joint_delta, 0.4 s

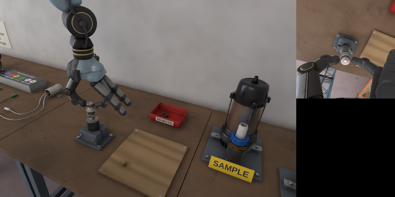R joints -8 22 -24 135 19 27 39, 492 -105 907, 0 -1 -100, 33 -94 0, 32, tips 0 -29 158, 30 125 157, 0 26 160, -30 124 157. Torso joints 488. Camera 83 -557 1274, 76 42 -50, 50 -87 3

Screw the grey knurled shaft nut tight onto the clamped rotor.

R612486624501405490125499t500500500i500500500m500500500r500500500
